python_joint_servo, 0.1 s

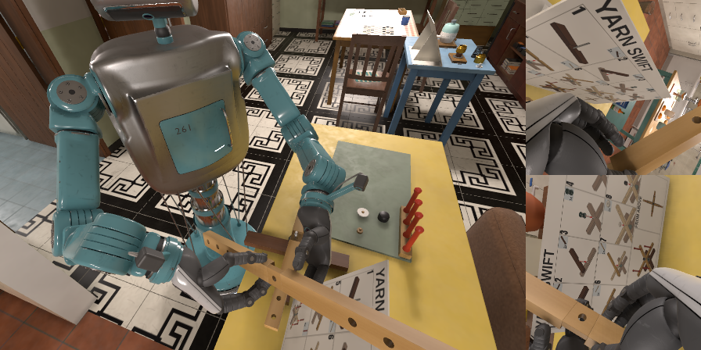R joints 50 25 -20 94 63 -79 117, 595 -110 282, 23 97 -12, 49 -22 -85, 24, tips 15 26 124, 22 65 125, 5 65 125. L joints 54 6 -37 74 64 -38 130, 646 -73 302, 34 -86 39, -47 20 86, 31, tips 17 -24 124, 22 -69 126, 4 -69 125. Torso joints 363. Base. Camera 759 -207 678, -60 41 -69, 59 81 -4
right.servo_j([0.874, 0.429, -0.355, 1.642, 1.098, -1.377, 2.045])
right.gripper.move(0.024)
right.move_thumb(0.015, 0.026, 0.124)
right.move_index(0.022, 0.065, 0.125)
right.move_middle(0.005, 0.065, 0.125)
left.servo_j([0.936, 0.097, -0.638, 1.300, 1.121, -0.672, 2.268])
left.gripper.move(0.031)
left.move_thumb(0.017, -0.024, 0.124)
left.move_index(0.022, -0.069, 0.126)
left.move_middle(0.004, -0.069, 0.125)
torso.move(0.363)
base.move(0.000, 0.000, 0.000)

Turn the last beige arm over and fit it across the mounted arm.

right.servo_j([0.875, 0.429, -0.355, 1.645, 1.097, -1.377, 2.048])
right.gripper.move(0.009)
right.move_thumb(0.018, 0.054, 0.114)
right.move_index(0.021, 0.045, 0.118)
right.move_middle(0.004, 0.054, 0.121)
left.servo_j([0.908, 0.219, -0.651, 1.416, 1.181, -0.697, 2.252])
left.gripper.move(0.051)
left.move_thumb(0.016, -0.012, 0.124)
left.move_index(0.022, -0.082, 0.126)
left.move_middle(0.004, -0.082, 0.125)
